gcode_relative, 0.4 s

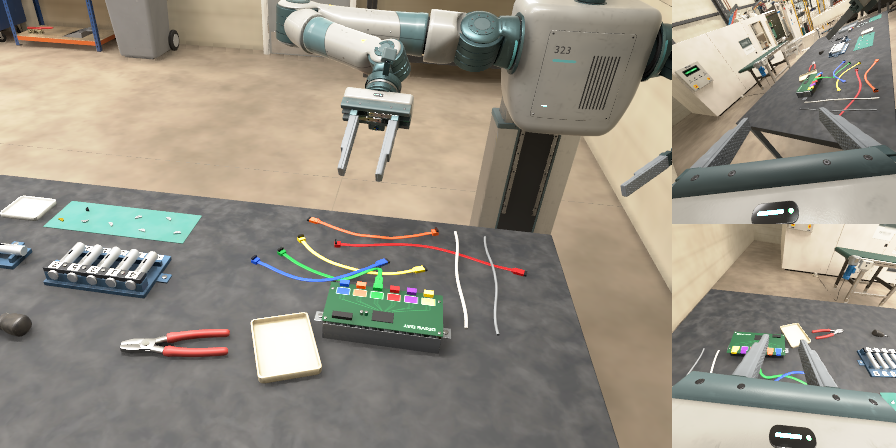R 546 -481 224, 86 -14 -49, -16 -99 0, 56. L 534 47 210, 58 -77 -28, -81 -51 -30, 128. Camera 1369 -454 656, -83 -7 -56, -10 99 3

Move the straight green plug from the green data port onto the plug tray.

T1 G91 G1 X36.1 Y31.5 Z-82.1 A0.8 B6.0 C3.9 S31.8
T2 G91 G1 X0.0 Y0.1 Z0.0
